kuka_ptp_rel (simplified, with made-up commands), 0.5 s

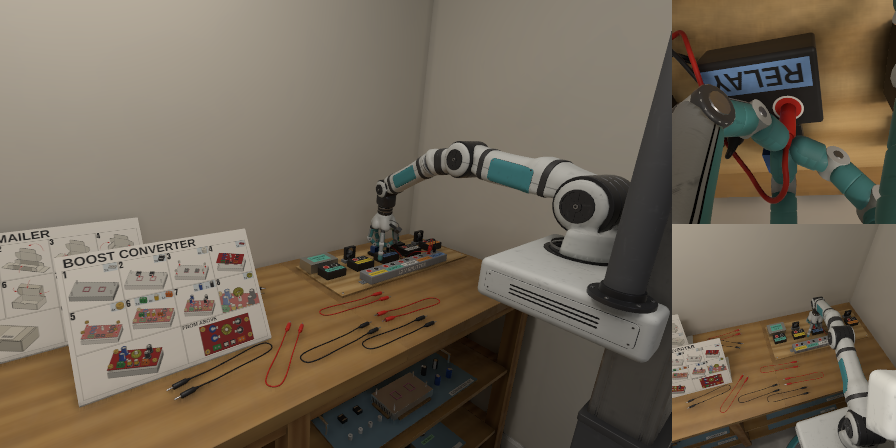R joints 11 76 42 -6 55 -33, 804 -159 69, 12 -10 -99, 90 43 6, 3, tips 0 -9 132, 96 -31 142, 7 9 132, -5 6 133, -97 -31 141. Torso joints 814. Base. Camera -198 864 570, 76 -59 -28, -60 -80 4

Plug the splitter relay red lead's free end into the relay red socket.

PTP_REL {A1 -0.06, A2 -1.91, A3 0.67, A4 0.16, A5 1.36, A6 -0.17}
GRIP(15.4)
SET_thumb({thumb_x 0.0, thumb_y -22.4, thumb_z 9.0})
SET_index({index_x 14.5, index_y -5.2, index_z -10.0})
SET_middle({middle_x 12.8, middle_y 17.2, middle_z 7.8})
SET_ring({ring_x -13.0, ring_y 18.3, ring_z 7.8})
SET_little({little_x -10.1, little_y -3.4, little_z -7.4})
